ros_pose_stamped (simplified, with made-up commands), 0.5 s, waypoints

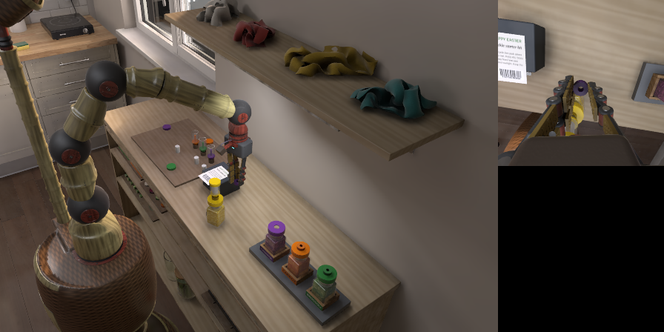R 523 -140 177, 0 1 -100, 17 -99 -1, 23. Base. Camera -174 -1080 1112, 50 63 -60, 79 -61 2
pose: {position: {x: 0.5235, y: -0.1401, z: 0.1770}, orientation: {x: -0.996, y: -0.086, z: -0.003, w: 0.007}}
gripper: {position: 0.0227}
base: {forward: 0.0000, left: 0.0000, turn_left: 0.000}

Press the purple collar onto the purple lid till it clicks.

pose: {position: {x: 0.5081, y: -0.3365, z: 0.1852}, orientation: {x: -1.000, y: -0.004, z: -0.004, w: 0.003}}
gripper: {position: 0.0121}
base: {forward: 0.0001, left: -0.0001, turn_left: 0.000}
